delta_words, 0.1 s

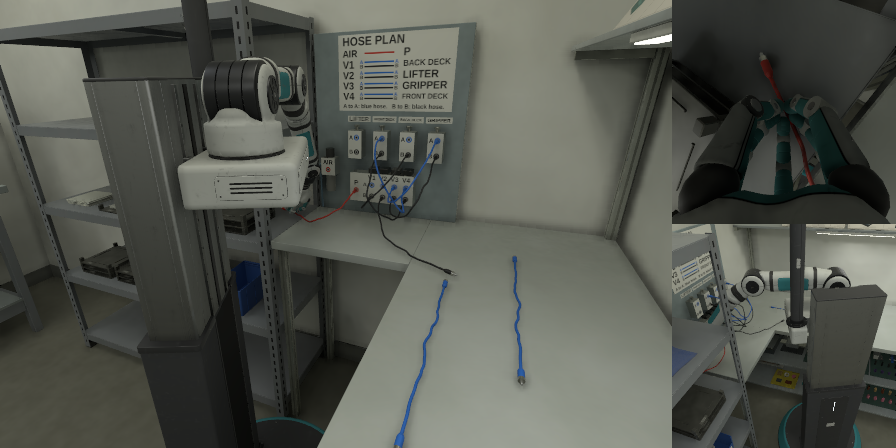R -197 511 1468, -37 81 46, 50 59 -63, 12, tips 0 -13 147, 12 -4 147, 9 11 147, -9 11 147, -12 -4 147. Base. Camera 530, -1 37 93, 100 2 0

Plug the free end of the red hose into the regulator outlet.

R right 16 up 6 near 33 tipnear 1 ccw 2 tipright 1 close 12t500500499i500500501m495499498r504499498l501500500 B500500500
